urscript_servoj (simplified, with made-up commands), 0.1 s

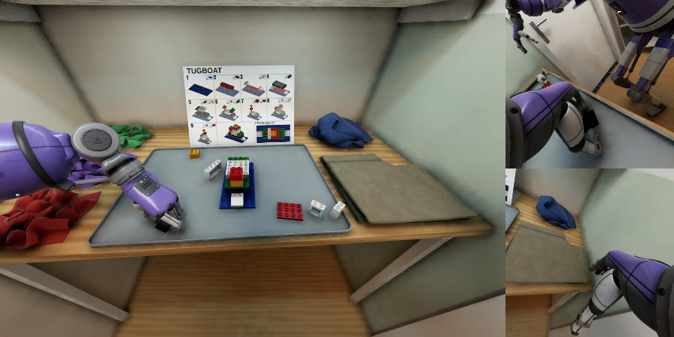R joints 131 78 -73 116 -106 83 -134, 513 -335 166, 0 0 -100, 99 -14 0, 96, tips 15 -12 123, 21 106 124, 4 106 125, -13 107 122. L joints 122 95 -96 120 122 -70 -76, 343 308 2, -1 0 -100, 4 100 0, 25, tips 16 -19 106, 16 -75 107, 6 -44 74, -10 -40 67. Torso joints 277. Base. Head 21 39. Camera 204 30 369, 72 27 -63, 35 -94 0
right: servoj([2.2878, 1.3553, -1.2822, 2.0333, -1.8472, 1.4515, -2.3424])
right: rq_move(0)
right: set_thumb([0.015, -0.012, 0.123])
right: set_index([0.021, 0.106, 0.124])
right: set_middle([0.004, 0.106, 0.125])
right: set_ring([-0.013, 0.107, 0.122])
left: servoj([2.1342, 1.6555, -1.6774, 2.0895, 2.1267, -1.2224, -1.3334])
left: rq_move(188)
left: set_thumb([0.016, -0.019, 0.106])
left: set_index([0.016, -0.075, 0.107])
left: set_middle([0.006, -0.044, 0.074])
left: set_ring([-0.010, -0.040, 0.067])
set_torso([0.277])
set_base([0.000, 0.000, 0.0000])
set_head([0.3604, 0.6877])

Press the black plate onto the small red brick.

left: servoj([2.1327, 1.6566, -1.6780, 2.0917, 2.1245, -1.2184, -1.3341])
left: rq_move(186)
left: set_ring([-0.010, -0.040, 0.066])
